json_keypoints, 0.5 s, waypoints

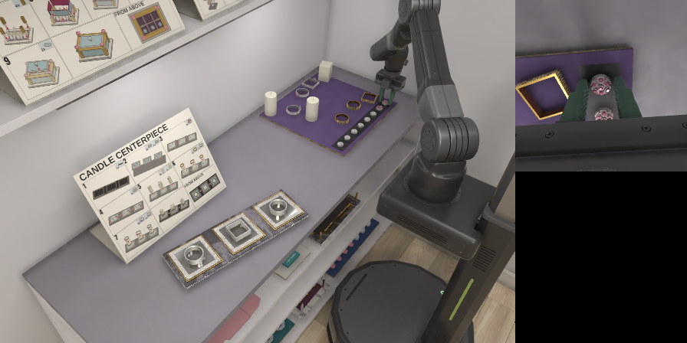R 447 -480 29, 0 0 -100, -100 -1 0, 31. Base. Camera -157 1075 1107, 47 -56 -68, -77 -64 -1
{"arm": {"points": [447.2, -480.4, 148.5, 472.7, -479.9, 28.5, 421.7, -480.3, 28.5]}, "base": [0.0, 0.0, 0.000]}

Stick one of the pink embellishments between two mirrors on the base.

{"arm": {"points": [446.5, -479.2, 145.6, 463.6, -479.4, 25.7, 430.6, -479.6, 25.5]}, "base": [0.0, 0.1, 0.000]}
